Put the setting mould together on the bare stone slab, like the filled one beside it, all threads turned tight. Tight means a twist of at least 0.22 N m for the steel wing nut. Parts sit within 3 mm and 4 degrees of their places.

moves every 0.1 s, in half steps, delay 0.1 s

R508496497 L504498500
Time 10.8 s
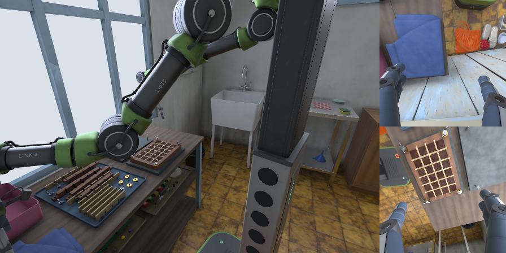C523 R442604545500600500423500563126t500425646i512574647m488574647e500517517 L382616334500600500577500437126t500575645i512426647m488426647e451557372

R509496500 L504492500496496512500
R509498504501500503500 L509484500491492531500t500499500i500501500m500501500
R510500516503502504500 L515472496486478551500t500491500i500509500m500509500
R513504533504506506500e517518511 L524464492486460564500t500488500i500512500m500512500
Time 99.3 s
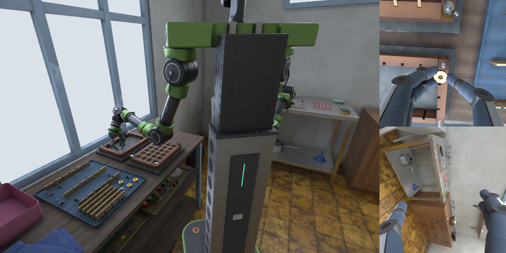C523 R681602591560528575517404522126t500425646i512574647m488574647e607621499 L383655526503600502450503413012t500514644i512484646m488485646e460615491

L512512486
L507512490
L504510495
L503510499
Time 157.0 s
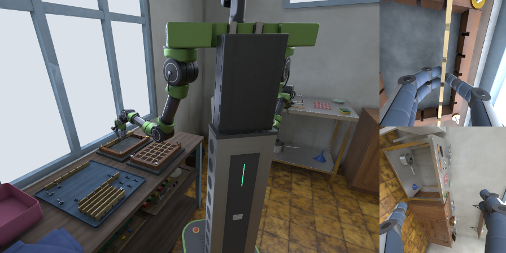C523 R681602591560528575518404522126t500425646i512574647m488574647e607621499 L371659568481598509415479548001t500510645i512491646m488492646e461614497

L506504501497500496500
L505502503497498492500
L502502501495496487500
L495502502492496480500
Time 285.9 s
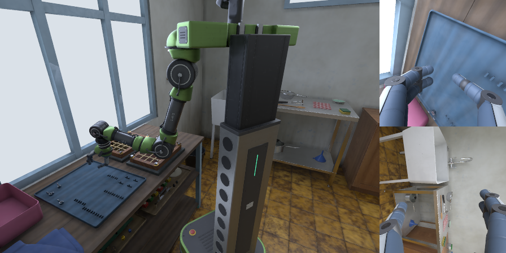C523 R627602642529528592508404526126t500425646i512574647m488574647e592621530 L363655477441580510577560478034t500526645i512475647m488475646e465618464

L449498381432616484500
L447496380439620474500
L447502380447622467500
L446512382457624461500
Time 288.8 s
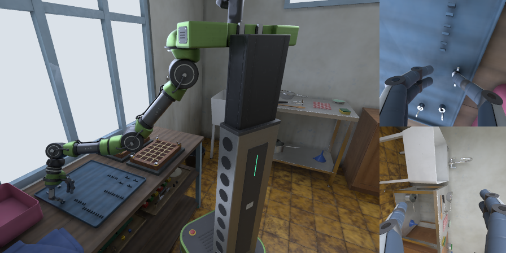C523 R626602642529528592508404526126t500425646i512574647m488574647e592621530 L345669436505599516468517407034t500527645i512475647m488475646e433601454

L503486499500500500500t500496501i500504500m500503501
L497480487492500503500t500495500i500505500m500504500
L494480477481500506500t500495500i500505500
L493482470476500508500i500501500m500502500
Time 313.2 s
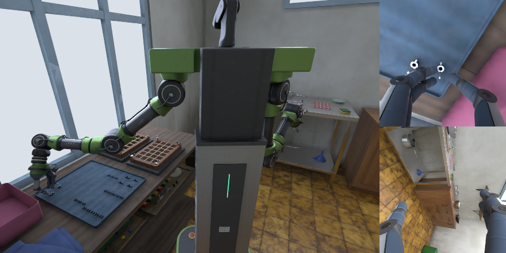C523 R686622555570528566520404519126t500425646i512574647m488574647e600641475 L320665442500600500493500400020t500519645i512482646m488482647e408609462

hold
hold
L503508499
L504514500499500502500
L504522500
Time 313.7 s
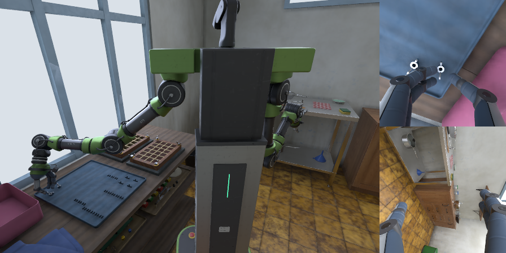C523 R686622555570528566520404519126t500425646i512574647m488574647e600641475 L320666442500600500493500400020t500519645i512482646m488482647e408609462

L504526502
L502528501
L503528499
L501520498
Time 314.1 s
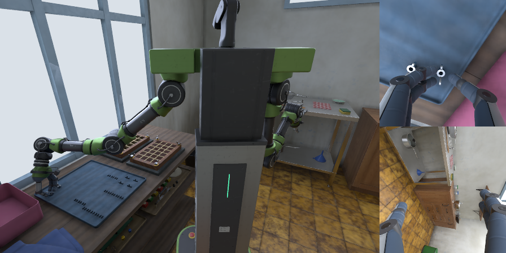C523 R686622555570528566520404519126t500425646i512574647m488574647e600641475 L321670442500600500493500400020t500519645i512482646m488482647e408609462

L501514498
L501506498
hold
hold
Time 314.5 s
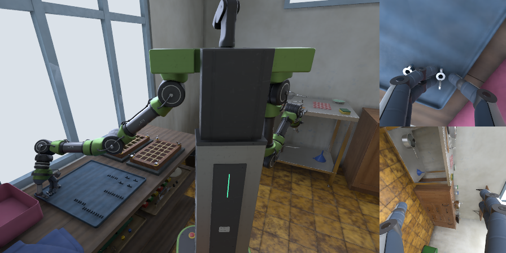C523 R686622555570528566520404519126t500425646i512574647m488574647e600641475 L321672442500600500493500400020t500519645i512482646m488482647e408609462

Lt500495500i500504500m500505500
hold
Lt500495500i500504500m500505500
Lt500495500i500504500m500505500
Lt500495500i500504500m500505500
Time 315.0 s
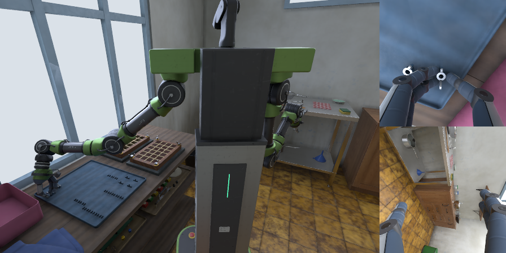C523 R686622555570528566520404519126t500425646i512574647m488574647e600641475 L321672442500600500493500400010t500514646i512486646m488487647e408609462

Lt500499500i500504500m500506500
Lt500498499i500501500m500502499
Lt500495497i500503498m500504498
L503498499m500502498
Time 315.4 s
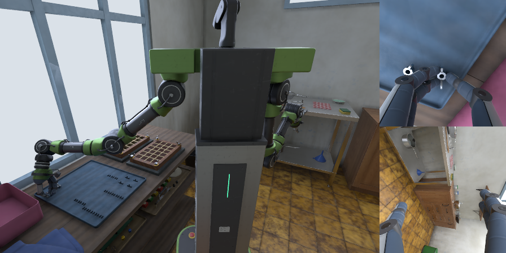C523 R686622555570528566520404519126t500425646i512574647m488574647e600641475 L321672442500600500493500400008t500513646i512487647m488489647e408609462

L503492499t500495498i500503499m500503499
L503486499t500496499
L501482498i500504499
L501486498
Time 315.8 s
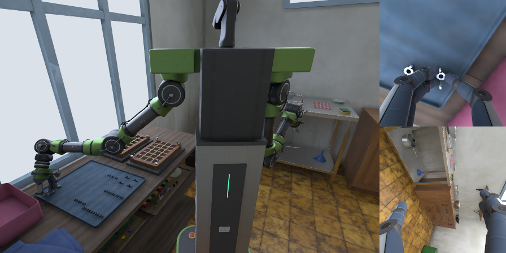C523 R686622555570528566520404519126t500425646i512574647m488574647e600641475 L321671442500600500493500400007t500512645i512487647m488489647e408609462

L501490498
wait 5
L503498499
hold
hold
L505488507500504500500
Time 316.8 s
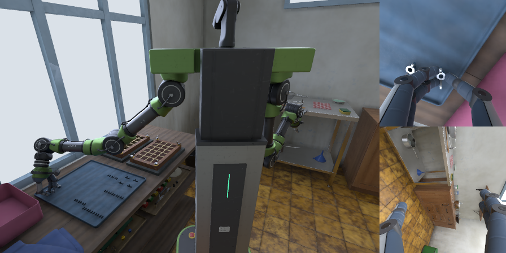C523 R686622555570528566520404519126t500425646i512574647m488574647e600641475 L321670442500600500493500400007t500512645i512487647m488489647e408610462

L508474520500508500500
L515446547500518500500
L522424578500530500500
L530412611500542500500
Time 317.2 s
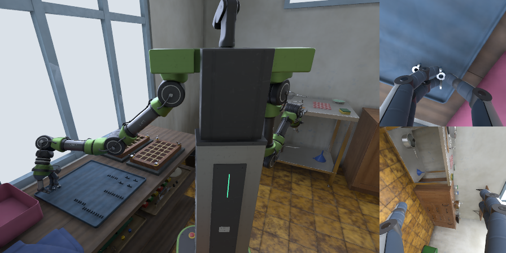C523 R686622555570528566520404519126t500425646i512574647m488574647e600641475 L322665447500600500487500401007t500512645i512487647m488489647e412613465

L538416637501552498500
L542438654501560498500i500505498m500504498
L544464664501564498500t500495498m500505498
L547484668501566498500
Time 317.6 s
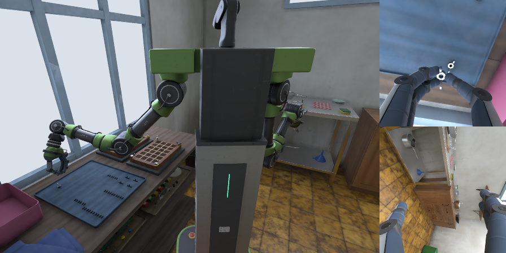C523 R686622555570528566520404519126t500425646i512574647m488574647e600641475 L328652470500600500458500409007t500512645i512487646m488489647e418619475

L547494668501566498500
L546496670501566498500t500496499i500504499m500503499
L546498670501564498500
L546498670503564499500
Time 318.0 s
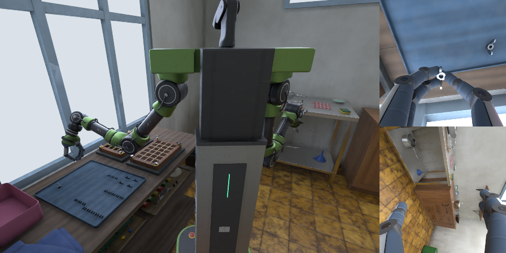C523 R686622555570528566520404519126t500425646i512574647m488574647e600641475 L335651498501600499427500431007t500512645i512487646m488490647e425622485

L547498668502564501500
L544498664502564501500
L542498659502562501500
L538498641501556498500
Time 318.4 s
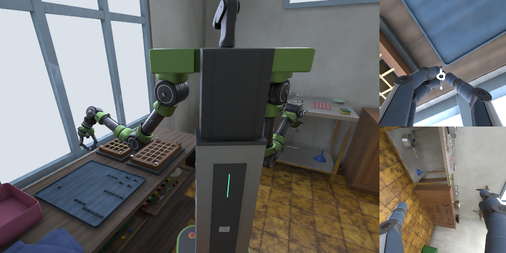C523 R686622555570528566520404519126t500425646i512574647m488574647e600641475 L342651526501600499407500462007t500512646i512487647m488490647e429622494

L533498619501546498500
L524498583503532499500t500495498i500505498m500504498
L515496552502520501500
L508498524t500496499i500504499m500503499
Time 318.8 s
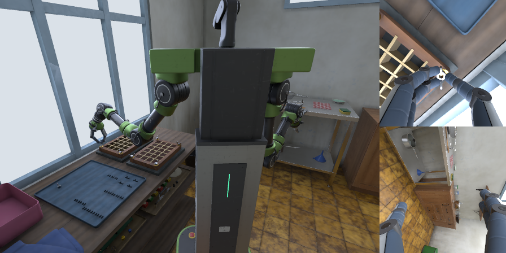C523 R686622555570528566520404519126t500425646i512574647m488574647e600641475 L346652546501600499401501487007t500512645i512487646m488490646e430620500

hold
hold
hold
hold
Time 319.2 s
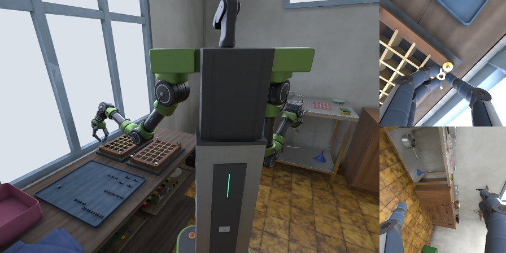C523 R686622555570528566520404519126t500425646i512574647m488574647e600641475 L347652548501600499401501490007t500512646i512487647m488489647e431620501

L494502495502500501500
L486506493
L481512493
L481514493
L487516494
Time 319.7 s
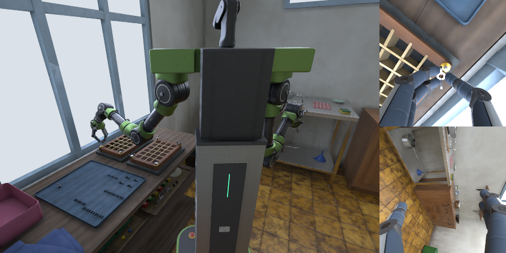C523 R686622555570528566520404519126t500425646i512574647m488574647e600641475 L345653547501600499401501490007t500512646i512487647m488489647e429619500

L495514496
L499512497
L501510498
L501506498
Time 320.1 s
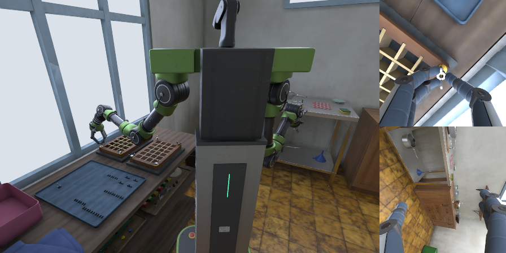C523 R686622555570528566520404519126t500425646i512574647m488574647e600641475 L343656547501600499401501490007t500512646i512487647m488489647e429619500

L501506498
L501504498
L503504499
hold
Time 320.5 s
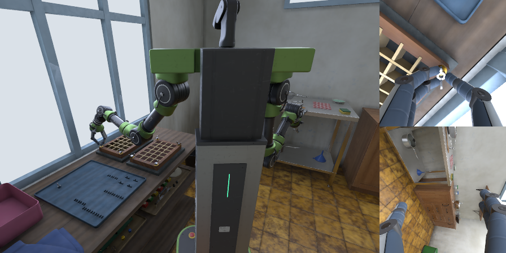C523 R686622555570528566520404519126t500425646i512574647m488574647e600641475 L343657547501600500401500490007t500512646i512487647m488489647e429619500

hold
L501500498
hold
hold
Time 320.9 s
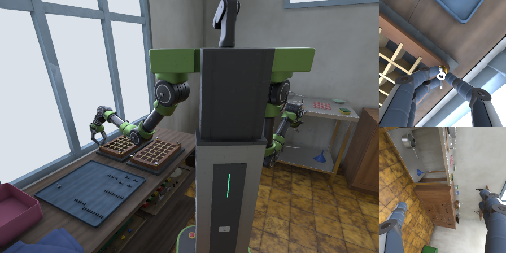C523 R686622555570528566520404519126t500425646i512574647m488574647e600641475 L343657547501600499401500490007t500512646i512487647m488490647e430619500

L501500498
L501502498
L501504498
L501506498t500497499i500503499m500502500
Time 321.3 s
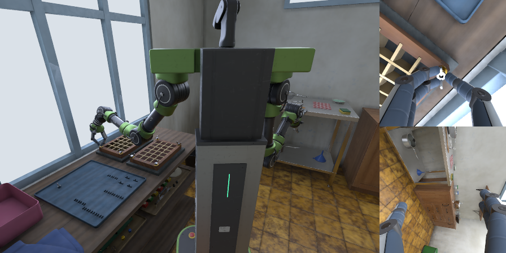C523 R686622555570528566520404519126t500425646i512574647m488574647e600641475 L343658547501600499401501490007t500512646i512487647m488490647e430619500

Lt500499500i500501500m500501500
Lt500501500i500499500m500499500
L503498499t500502500i500498500m500497500
Lt500504500i500497500m500496500
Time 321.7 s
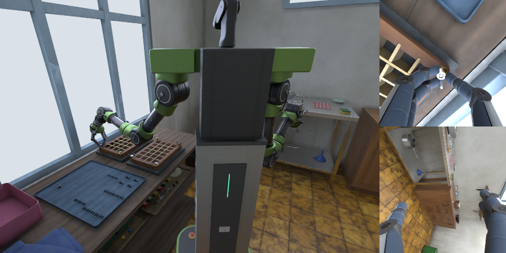C523 R686622555570528566520404519126t500425646i512574647m488574647e600641475 L343659547501600500401500490009t500514646i512486647m488489647e430620499

Lt500505500i500495500m500495500
Lt500507500i500492500m500492500
Li500496500
hold
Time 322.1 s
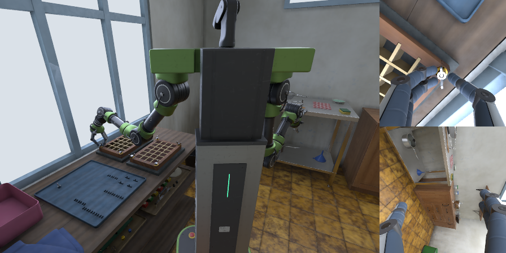C523 R686622555570528566520404519126t500425646i512574647m488574647e600641475 L343659547501600500401500490022t500520646i512480647m488482647e430620499

hold
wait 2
L499494520502486501500t500507500i500493500m500493500
L502492541502474501500
L521490557502476501500
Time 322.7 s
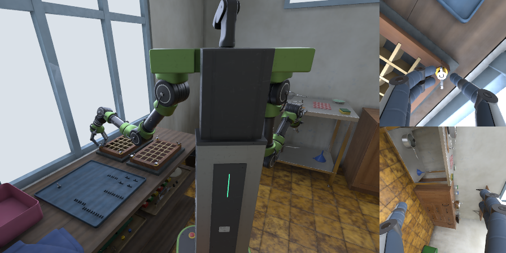C523 R686622555570528566520404519126t500425646i512574647m488574647e600641475 L343659548500600500401500486030t500524646i512477647m488477647e429618502

L545492553
L565494526
L576496491
L560498456
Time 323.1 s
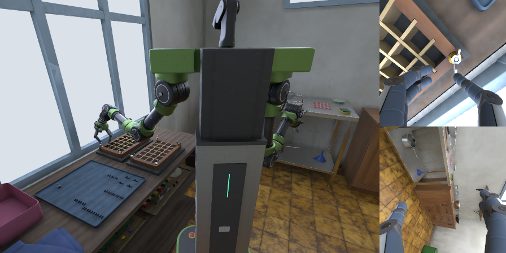C523 R686622555570528566520404519126t500425646i512574647m488574647e600641475 L350658556500600500403500478038t500528646i512473647m488473647e433620504

L535498437
L500498431
L475498438500500500500
L452500461
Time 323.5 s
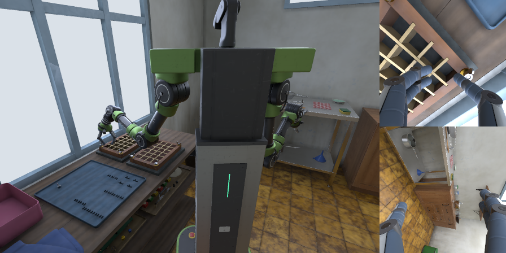C523 R686622555570528566520404519126t500425646i512574647m488574647e600641475 L355658546500600501403500478038t500528646i512473647m488473647e437625497

L440500486t500501500
L444500519t500503500
L460500545
L493498559t500503500
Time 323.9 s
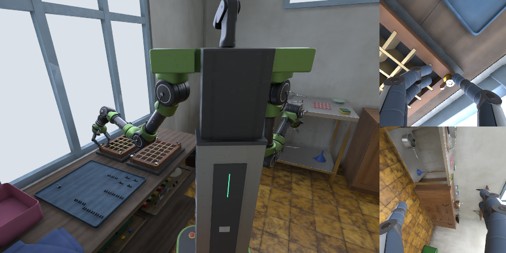C523 R686622555570528566520404519126t500425646i512574647m488574647e600641475 L347658545500600500403500478037t500527646i512473647m488473647e431620500

L525498557t500503500
L552496535
L564498505
L555498469t500498500
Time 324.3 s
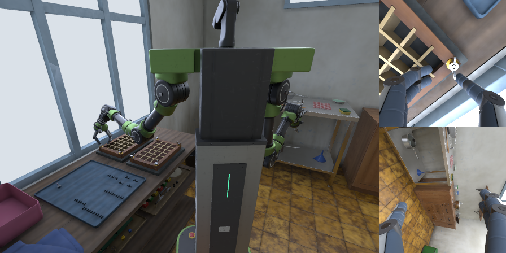C523 R685622555570528566520404519126t500425646i512574647m488574647e600641475 L350658553500600500403500478042t500532646i512473647m488473647e434621502

L535498446t500496499
L504500437t500494499
L473500442500496500500
L450500466500490500500
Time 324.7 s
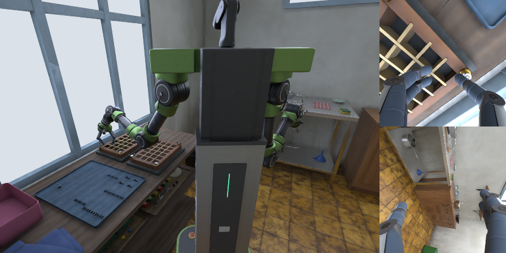C523 R686622555570528566520404519126t500425646i512574647m488574647e600641475 L355658546500600501402500478037t500527645i512473647m488473647e437625497

L436500498500482500500
L446500533500474500500t500503501
L466500559500470500500t500504501
L500498567500466500500t500504501
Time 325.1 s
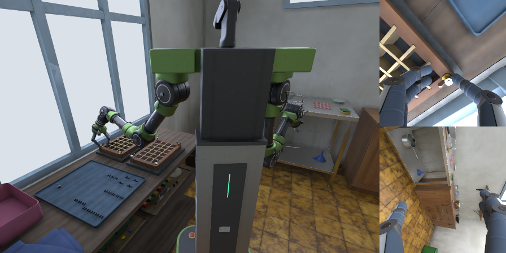C523 R686622555570528566520404519126t500425646i512574647m488574647e600641475 L346658546500600501405500468035t500526645i512473647m488473647e430618502

L529496559500464500500t500503501
L551496532500464500500
L559496502500464500500t500499500
L546498469500464500500t500497500
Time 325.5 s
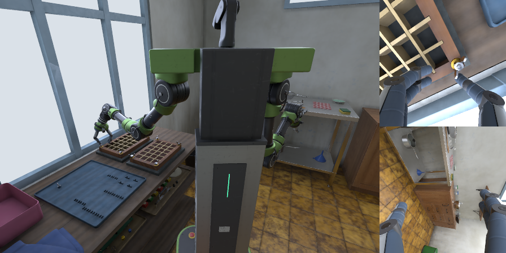C523 R686622555570528566520404519126t500425646i512574647m488574647e600641475 L350658555500600500414500449042t500532646i512473647m488473647e430616507

L523498449500464500500t500496499
L488500443500464500500t500496499
L459500451500464500500
L438500481501462498500
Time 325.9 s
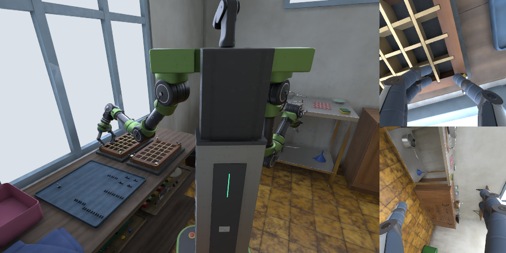C523 R686622555570528566520404519126t500425646i512574647m488574647e600641475 L353658549499600501426500433035t500525645i512473647m488473647e430617505

L432500511501462498500
L446498542500462500500t500503501
L473498560500464500500t500503501
L508496560500466500500
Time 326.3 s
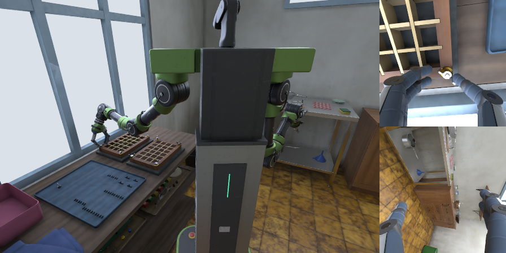C523 R686622555570528566520404519126t500425646i512574647m488574647e600641475 L343659550500600501442500418038t500528646i512473647m488473647e420602512

L537496547500466500500
L552496517500464500500
L555498487500464500500
L536498458500464500500t500497499
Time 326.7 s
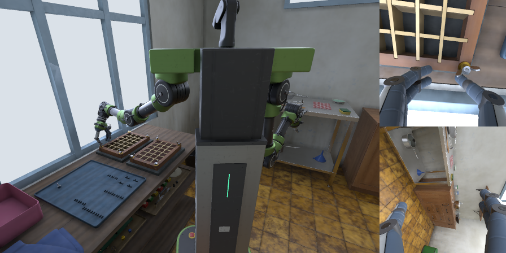C523 R686622555570528566520404519126t500425646i512574647m488574647e600641475 L348658558500600500460500408041t500531646i512473647m488473647e421600516

L513500442500464500500t500497499
L487502445500462500500
L471504459501464498500
L470502479501474498500t500503501
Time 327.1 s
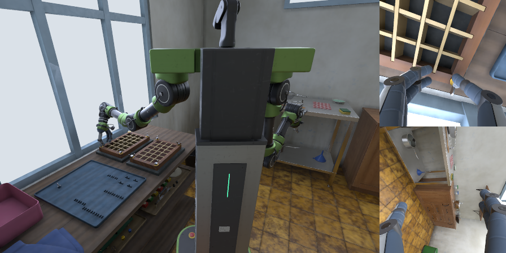C523 R686622555570528566520404519126t500425646i512574647m488574647e600641475 L350659550499600500480500402035t500525645i512473647m488473647e420602512

L476500490t500498501i500505500m500505500
L486498493t500497501i500506500m500506500
L491498491t500496501i500506500
L494498490t500498500i500503500m500502500
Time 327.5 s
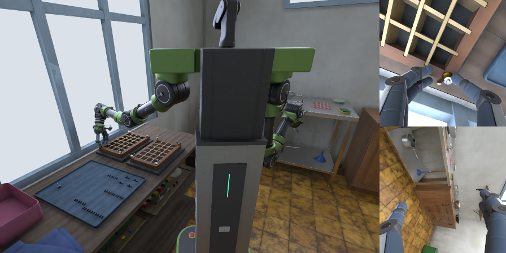C523 R686622555570528566520404519126t500425646i512574647m488574647e600641475 L346659548500600500489500401029t500523645i512477647m488477647e416598513

L494498490t500493498i500507498m500507498
L495498488t500485494i500513496m500513496
L495498488t500481492i500516494m500516494
Lt500490496i500507498m500511497
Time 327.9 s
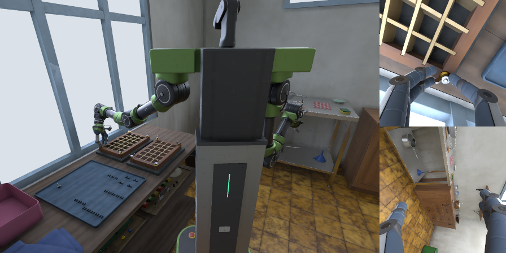C523 R686622555570528566520404519126t500425646i512574647m488574647e600641475 L346659547500600500489501401016t500516643i512486645m488479647e417599512

Lt500496499i500501500
Lt500501501i500495502m500509498
Lt500503502i500494502m500508498
Lt500504502i500494502m500507498
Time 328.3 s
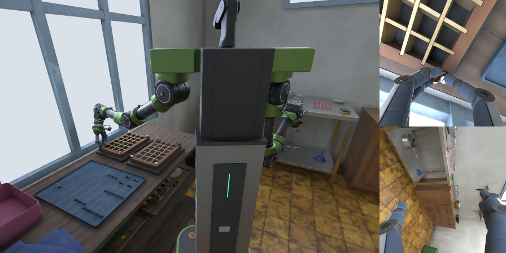C523 R686622555570528566520404519126t500425646i512574647m488574647e600641475 L346659547500600501488501401011t500511642i512489644m488478647e417599512

L495498493t500505502m500506499
L495498493499510502500t500506502i500496501m500505499
L495500491499524502500i500497501m500504499
L495500491499538502500
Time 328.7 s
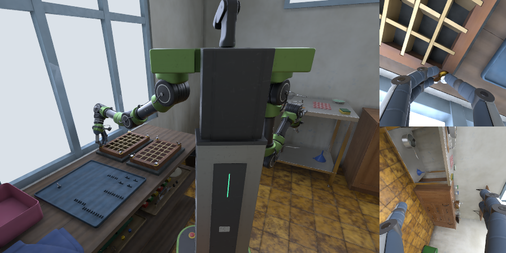C523 R686622555570528566520404519126t500425646i512574647m488574647e600641475 L346659547500600500486500401014t500512643i512484646m488478647e417600512

L494500490500546500500t500507502
L494498490500550500500
L492498489500552500500i500499500
L491498491501552503500
